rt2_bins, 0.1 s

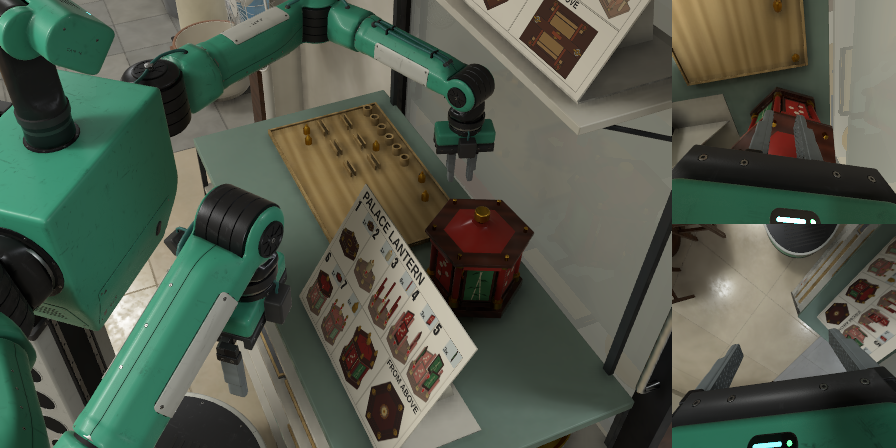R 455 -208 1308, 0 0 -100, 0 100 0, 110. L 592 481 1053, 1 0 -100, 94 35 1, 27. Base. Camera 733 -708 2064, -23 68 -70, 95 31 -2

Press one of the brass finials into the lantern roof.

0 128 128 128 128 128 128 0 125 137 112 128 128 143 193 128 128 128
